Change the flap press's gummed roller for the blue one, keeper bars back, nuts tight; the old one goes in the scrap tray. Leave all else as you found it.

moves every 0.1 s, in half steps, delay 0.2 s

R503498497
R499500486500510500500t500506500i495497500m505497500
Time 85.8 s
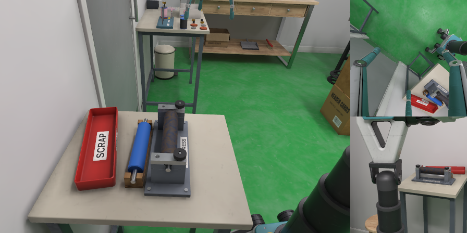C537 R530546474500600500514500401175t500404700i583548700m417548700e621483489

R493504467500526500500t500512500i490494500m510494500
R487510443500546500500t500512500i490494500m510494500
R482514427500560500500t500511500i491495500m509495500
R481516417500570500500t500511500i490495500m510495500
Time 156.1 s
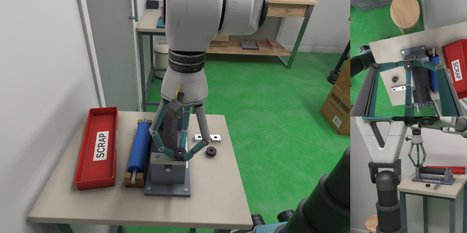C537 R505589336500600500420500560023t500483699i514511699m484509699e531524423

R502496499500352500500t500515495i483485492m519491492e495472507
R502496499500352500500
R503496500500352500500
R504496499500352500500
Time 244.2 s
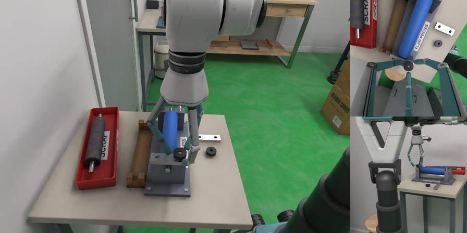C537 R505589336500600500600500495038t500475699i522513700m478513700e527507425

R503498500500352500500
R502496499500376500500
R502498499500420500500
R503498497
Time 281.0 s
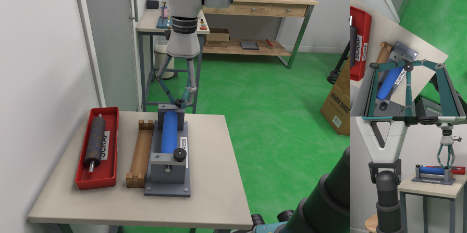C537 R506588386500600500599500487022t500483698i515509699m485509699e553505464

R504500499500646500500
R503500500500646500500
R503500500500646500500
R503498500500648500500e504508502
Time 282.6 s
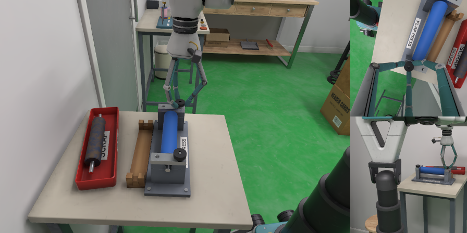C537 R507589386500600500405500530022t500483698i516509699m485510699e554511464

R503500503500646500500
R504500502500640500500
R504500502500602500500
R504498502500558500500t500517495i472492490
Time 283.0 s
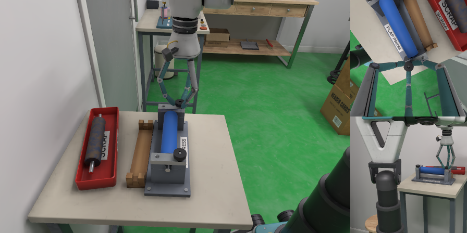C537 R506589386500600500457500590022t500482698i516509699m485509699e555512464

hold
hold
hold
hold
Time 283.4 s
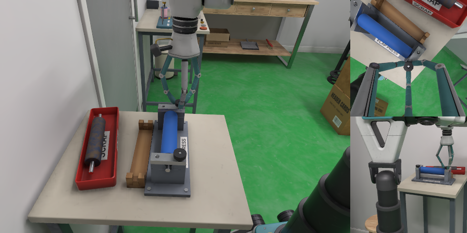C537 R506589386500600500491500600022t500482699i515509699m485508699e555513464

R502498499500500500500
hold
hold
hold
hold
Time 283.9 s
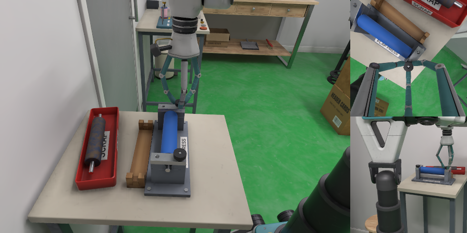C537 R506589386500600499491501600022t500482699i515509699m485508699e555513464

Rm527485488
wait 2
R503498500500496500500t500513496i481494493m520490492
R504500502500492500500t500504499i494498498m506497498
R504500502500490500500t500499500i501500500m499500500
R506500501503482500500t500499500i501501500m499501500
R504500499503446500500t500499500i501501500m499501500
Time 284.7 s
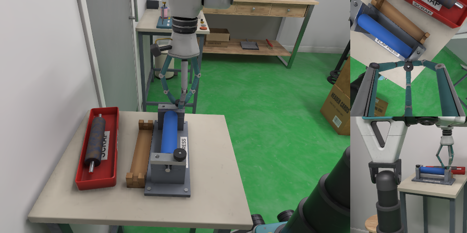C537 R506589386500600499489501599023t500481699i515509699m484508699e555513464

R504498499503404500500t500499500i502502500m498502500
R503498497500370500500t500497500i503502500m497502500
R503496497500356500500e502486506
R503496497500352500500t500498500i503501500m498502500
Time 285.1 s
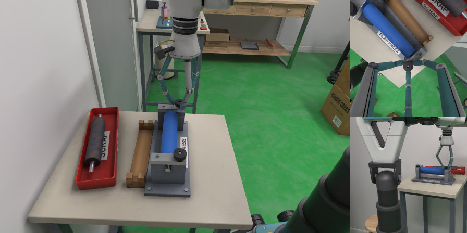C537 R507589386500600500465500594028t500478699i517510699m482509699e555513464

R502496499500352500500i502501500
R502498499500352500500m499501500
R500498497500352500500t500499500
R502498499500352500500m499501500e501486504
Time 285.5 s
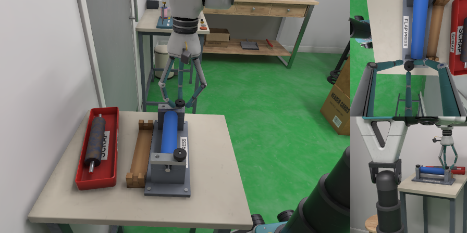C537 R507589386500600500408500539035t500476699i521512699m479512699e555511464

R503496497501352502500
R503496497501352502500
R503496497500352500500
R502498499500352500500
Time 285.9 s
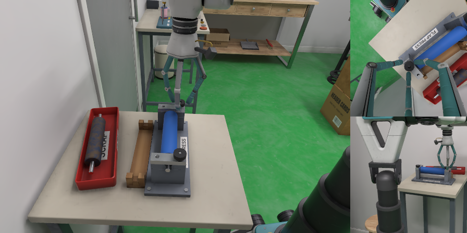C537 R506589386500600500409500458037t500475699i521512699m478513699e554510464

R502498499500352500500e501490502
R503498497501352502500i501500500
R503496497501352502500
R503498497501352502500
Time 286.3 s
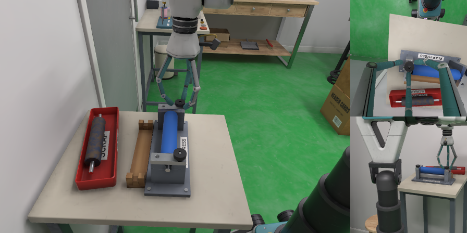C537 R507589386500600500470500405037t500475699i521512699m478513699e554509464

R502496499500352500500e501486504
R502496499500352500500
R502496499501352502500
R503498497501352502500
